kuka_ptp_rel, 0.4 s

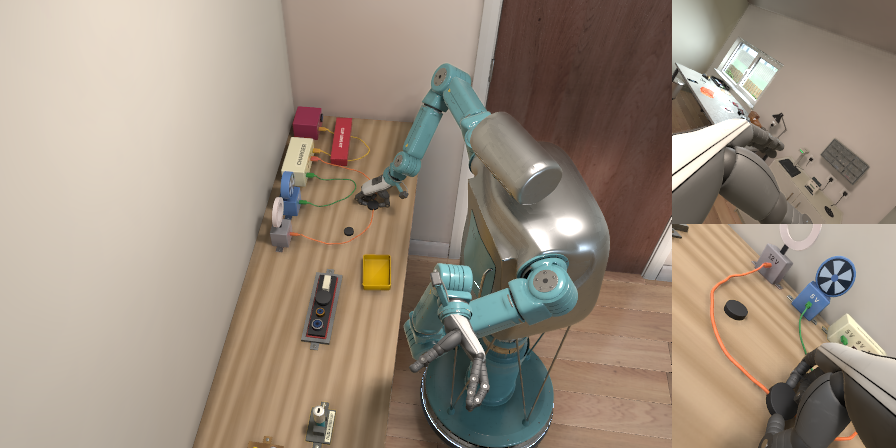R joints 82 93 -129 121 1 -41 103, 324 -452 -4, 0 0 -100, 94 -34 0, 22, tips 17 21 107, 17 72 107, 6 44 74. L joints 68 -2 9 129 103 90 -109, 393 482 561, 74 66 -15, 66 -75 -4, 96, tips 15 12 123, 21 -106 124, 4 -106 125. Torso joints 317. Base. Camera 634 1013 1691, -8 -64 -77, -98 17 -4

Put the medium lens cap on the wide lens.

R: PTP_REL {A1 0.03, A2 0.19, A3 0.17, A4 0.28, A5 0.02, A6 -0.18, A7 -0.38}
R: GRIP(5.8)
R: SET_thumb({thumb_x -0.4, thumb_y 4.8, thumb_z -2.0})
R: SET_index({index_x 0.3, index_y -5.2, index_z -2.4})
R: SET_middle({middle_x 0.5, middle_y 0.2, middle_z -2.9})
